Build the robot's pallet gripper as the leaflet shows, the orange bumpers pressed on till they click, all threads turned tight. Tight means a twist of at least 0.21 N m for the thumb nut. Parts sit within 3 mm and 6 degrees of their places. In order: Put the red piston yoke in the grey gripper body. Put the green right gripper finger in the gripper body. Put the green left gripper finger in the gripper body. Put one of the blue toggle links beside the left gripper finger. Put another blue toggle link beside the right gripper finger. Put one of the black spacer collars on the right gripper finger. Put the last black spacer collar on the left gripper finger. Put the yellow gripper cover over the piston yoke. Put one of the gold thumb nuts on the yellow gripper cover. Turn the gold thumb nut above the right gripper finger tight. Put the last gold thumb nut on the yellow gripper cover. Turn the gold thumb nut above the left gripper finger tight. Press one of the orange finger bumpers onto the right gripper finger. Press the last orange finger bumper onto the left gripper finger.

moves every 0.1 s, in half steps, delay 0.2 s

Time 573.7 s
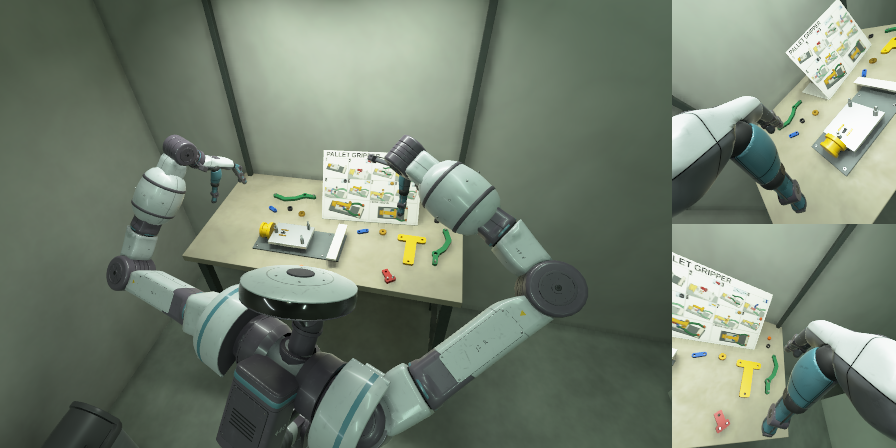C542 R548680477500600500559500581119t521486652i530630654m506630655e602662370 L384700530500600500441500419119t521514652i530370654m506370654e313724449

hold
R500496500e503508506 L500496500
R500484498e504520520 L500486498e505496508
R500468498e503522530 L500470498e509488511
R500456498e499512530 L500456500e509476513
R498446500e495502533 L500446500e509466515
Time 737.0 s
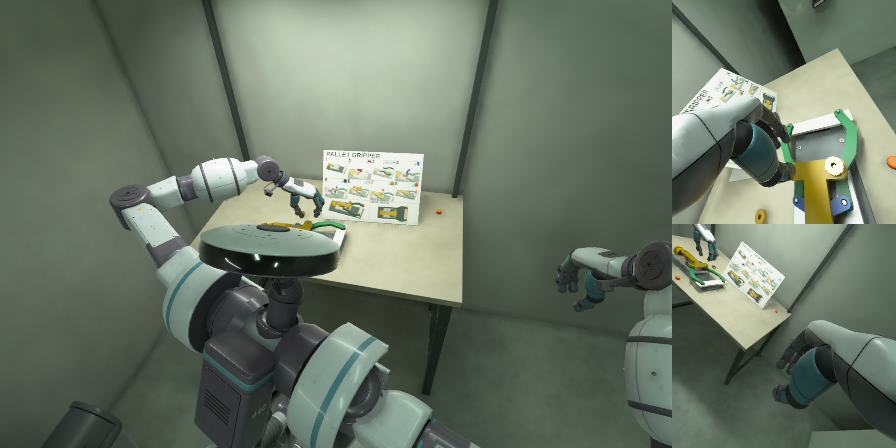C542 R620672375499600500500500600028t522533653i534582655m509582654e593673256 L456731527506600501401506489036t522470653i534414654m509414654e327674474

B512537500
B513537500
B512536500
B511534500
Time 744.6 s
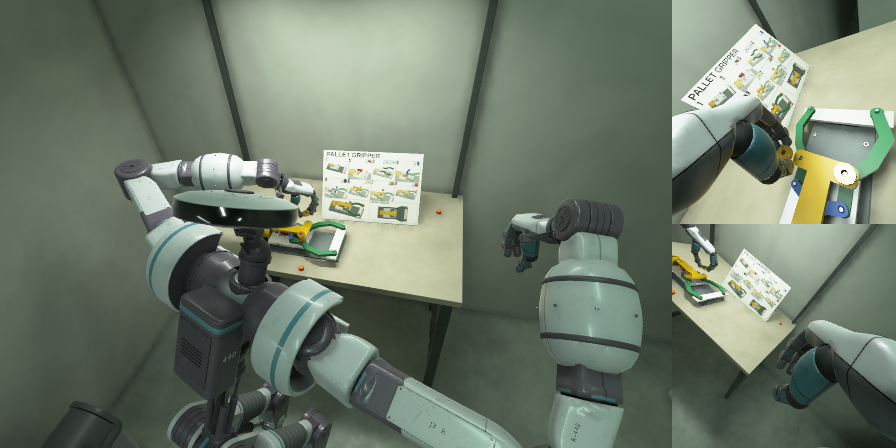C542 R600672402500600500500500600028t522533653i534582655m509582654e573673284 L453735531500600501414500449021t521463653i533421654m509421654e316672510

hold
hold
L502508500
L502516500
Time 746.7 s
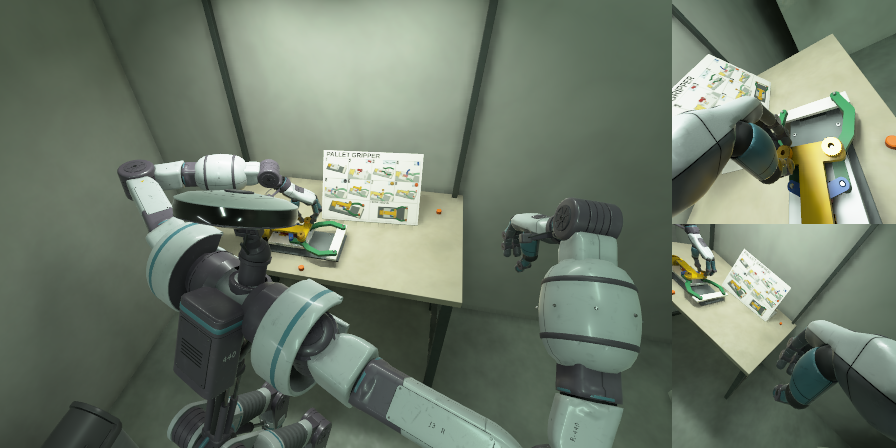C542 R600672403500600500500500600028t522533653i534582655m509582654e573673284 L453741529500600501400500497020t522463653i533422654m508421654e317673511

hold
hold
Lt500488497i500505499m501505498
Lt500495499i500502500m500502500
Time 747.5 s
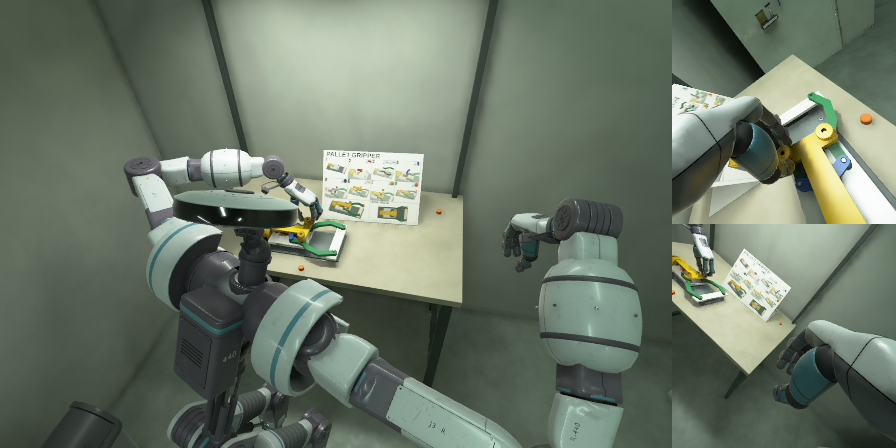C542 R600672403500600500500500600028t522533653i534582655m509582654e573673284 L454741529501600500403501526023t521464653i534422654m507421654e321672514

Lt500501500i500497500m501498500
Lt500503500i500496500m500496500
Lm500496499
Li500498500m500498500
Lt500501500i500498500m501499500
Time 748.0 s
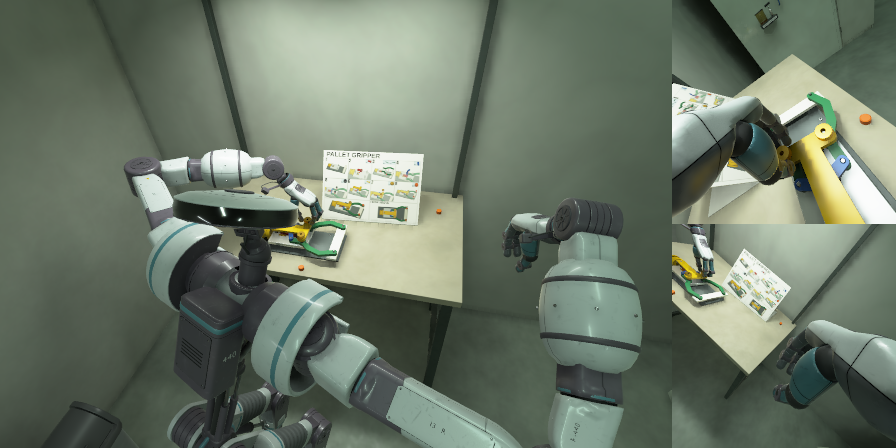C542 R600672403500600500500500600028t522533653i534582655m509582654e573673284 L453741529500600500403500526027t522466653i534419654m508418654e321672514

Lt500501500
hold
Li500499500
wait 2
L516500480
L527498465
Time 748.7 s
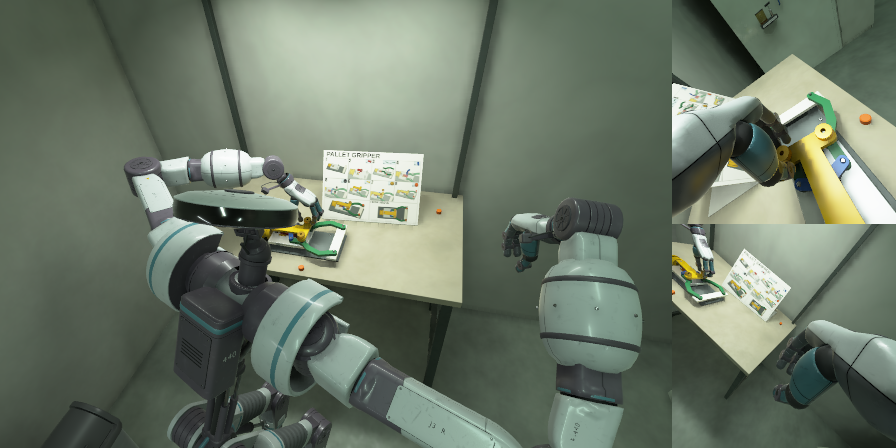C542 R600672403500600500500500600028t522533653i534582655m509582654e573673284 L453741529500600500403500526033t521469653i534415654m509415654e321672514

L522498478
L507498509m500499501
L501500530t499494499
L505500536
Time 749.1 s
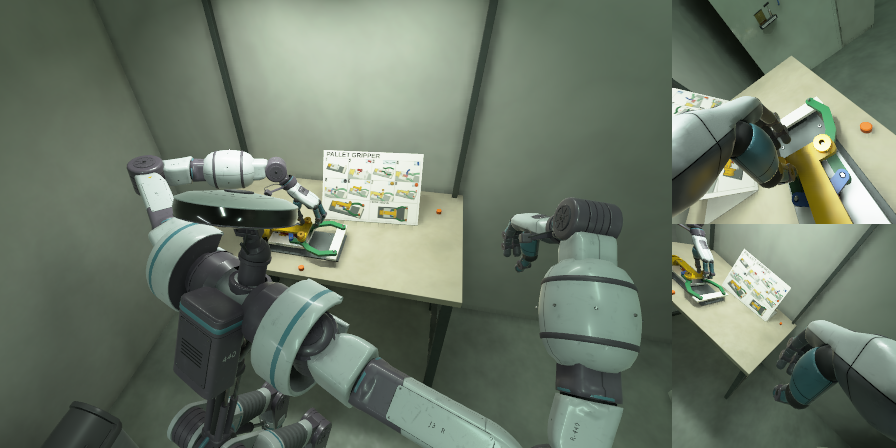C542 R600672403500600500500500600028t522533653i534582655m509582654e573673284 L457741525500600500403500526038t523474654i534415654m509415654e323672515

L517502533t494493499
L523502530t494491499
L507500532t495489498
L479498536t499489498
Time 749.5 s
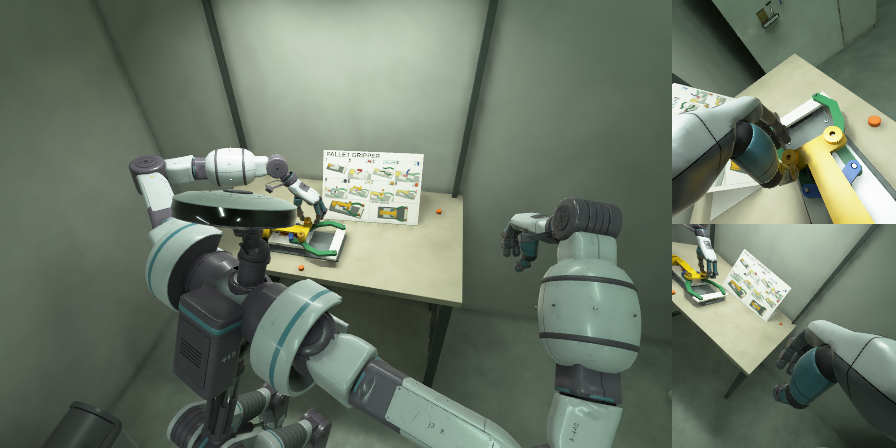C542 R599671403500600500500500600028t522533653i534582655m509582654e573673284 L458741531500600499403500526040t522475654i534415654m509414655e325672516

L456498528t501495499e468498481
L451500514t502502501
L471500494t502504501
L492502477t501504501i500502500
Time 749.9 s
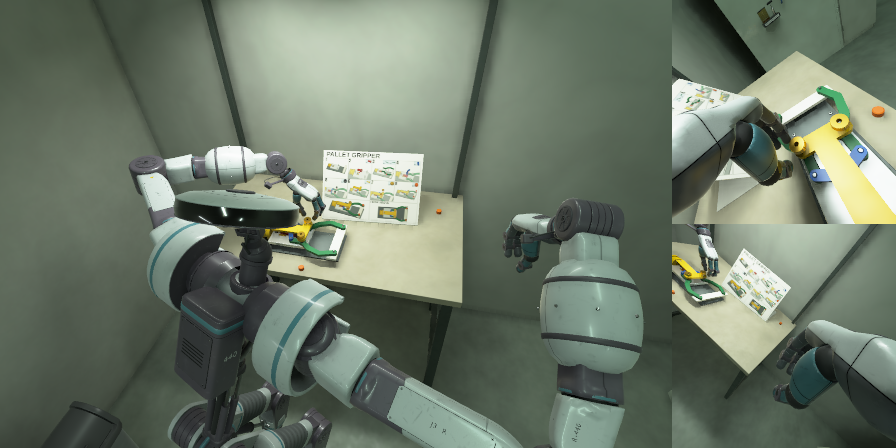C542 R600672402499600500500500600028t522533653i534582655m509582654e573673284 L454741537500600500403500526029t520465652i534415654m509414655e324672516

L497504462
L488502455i501508499
L484502453i500509499
L484500457i500510499
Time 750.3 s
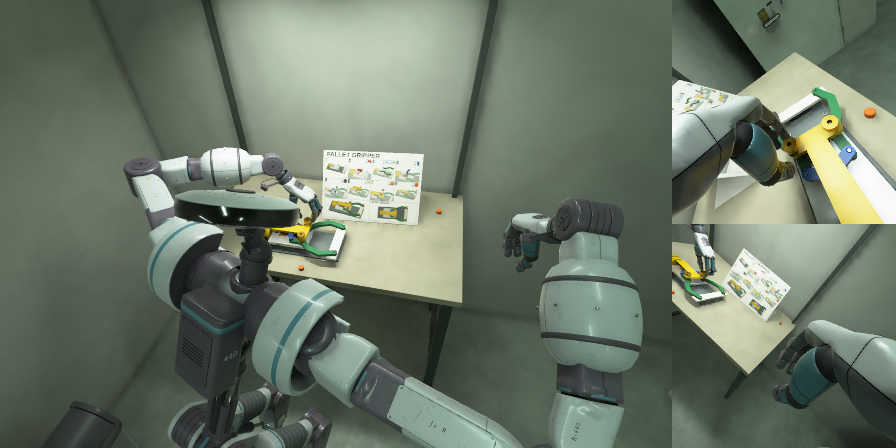C542 R600672403499600500500500600028t522533653i534582655m509582654e573673284 L452741533500600500403500525036t521469653i534409655m509414655e320672513

L481502462i499507499m501505498
L477502468i500499500m501509498
L498502474i500497500m500510497
L526500482i500496500m500510497
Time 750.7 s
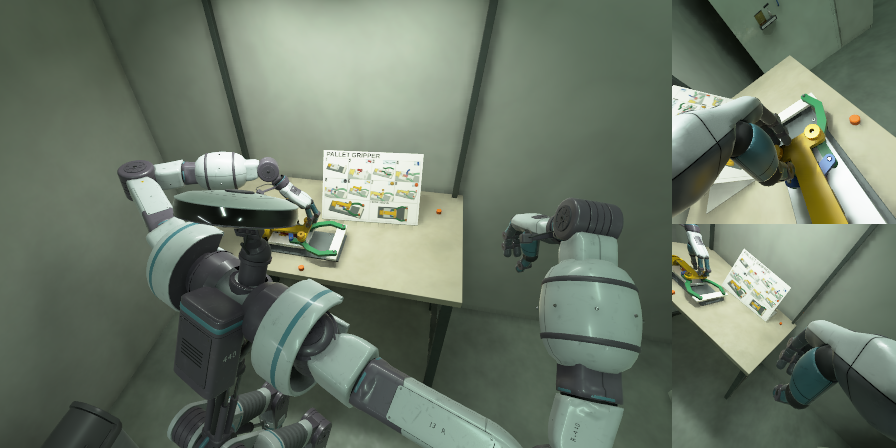C542 R600672403499600500500500600028t522533653i534582655m509582654e573673284 L449741525500600500403500526035t521469653i534419654m509408656e316673511

L550500498m500506498e543484532
L556500515m500499501
L535500527m500497502
L509502529m500497501
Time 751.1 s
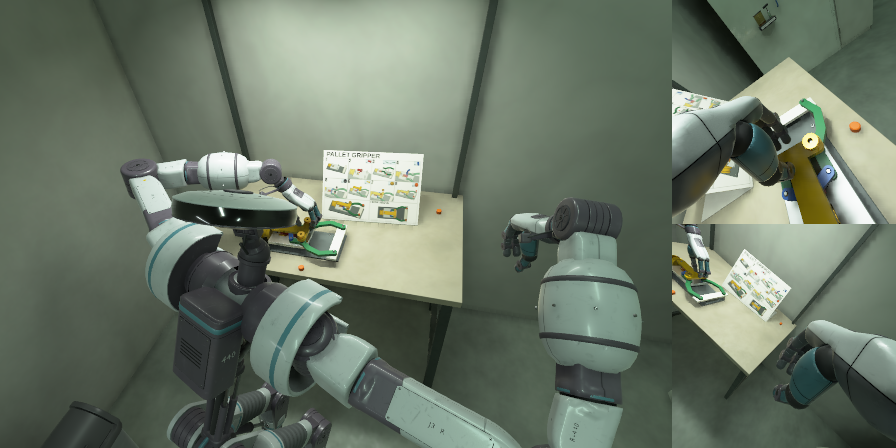C542 R599671403500600500500500600028t522533653i534582655m509582654e573673284 L454741523500600500403500526032t521469653i534415654m509419653e319673512

L497500532m500498500
L503502536t494497499
L517502535t493496499
L525502532t493493498
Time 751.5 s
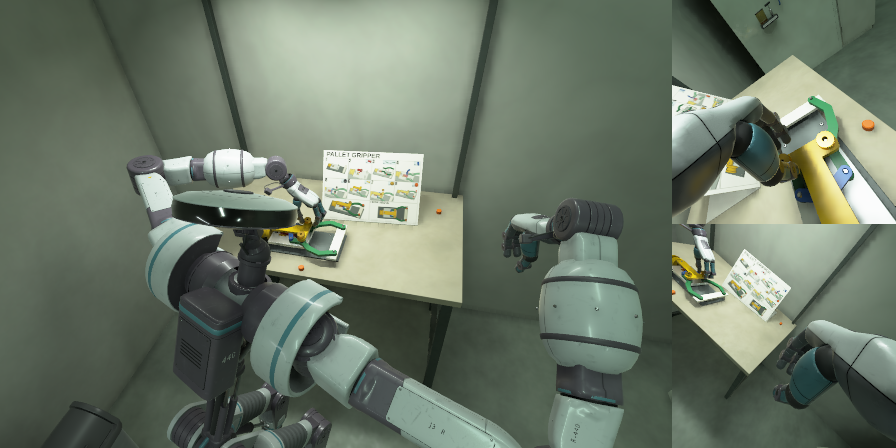C542 R599671402500600500500500600028t522533653i534582655m509582654e573673284 L456741528500600499403500526038t526473654i534415654m509415654e323672515

L507500534t494491498
L477498534502500500500t498490498
L454498526t501497500
L451500512t503502501
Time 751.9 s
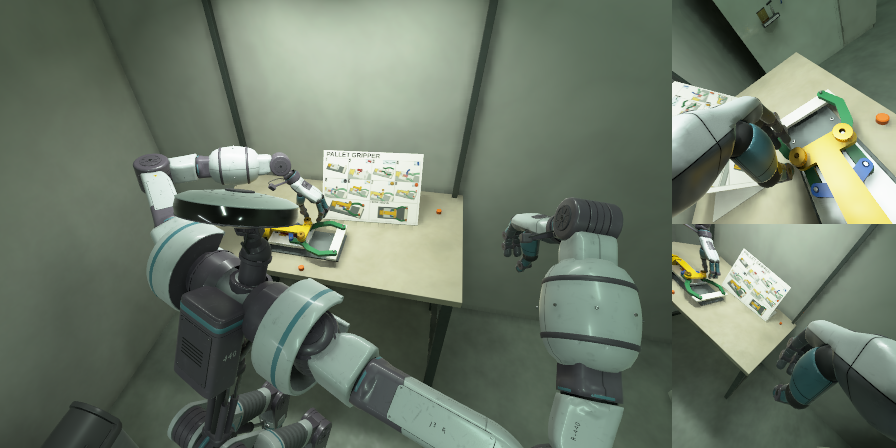C542 R600672403499600500500500600028t522533653i534582655m509582654e573673284 L459741535500600499403500526033t518468652i534415654m509415654e327672518

L471502494
L492502477
L497502462t501501500i501507500e489494493
L488502455i501508499
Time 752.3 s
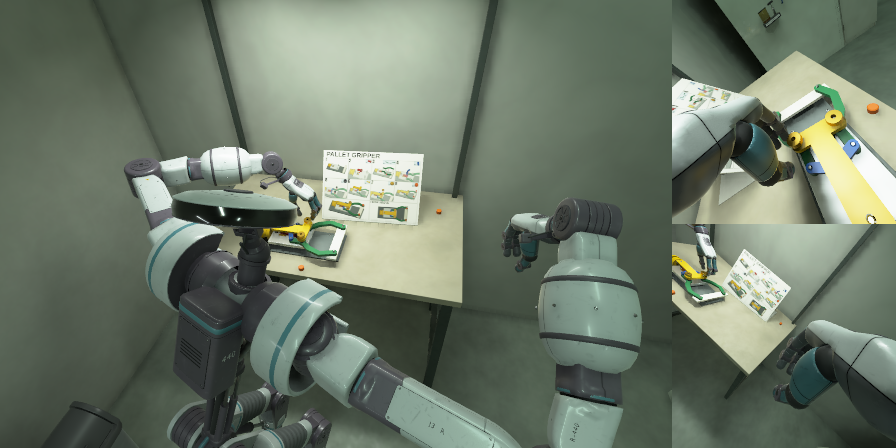C542 R600672403500600500500500600028t522533653i534582655m509582654e573673284 L452741537501600500403501525036t521468653i533409655m509415654e321673514

L484500455i500510499
L484500457i499510499
L481502462i499507499m500505499
L477502466i500499500m500509498
